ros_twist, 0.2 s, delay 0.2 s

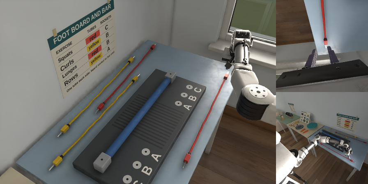R 723 -412 103, 2 -37 -93, 100 9 -2, 36. Base. Camera 648 675 855, 36 -64 -68, -88 -48 0

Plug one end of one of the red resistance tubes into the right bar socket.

twist: {linear: {x: 0.012, y: -0.033, z: -0.032}, angular: {x: 0.00, y: -0.01, z: -0.06}}
gripper: {position: 0.036}
cmd_vel: {linear: {x: 0.000, y: 0.000}, angular: {z: 0.00}}
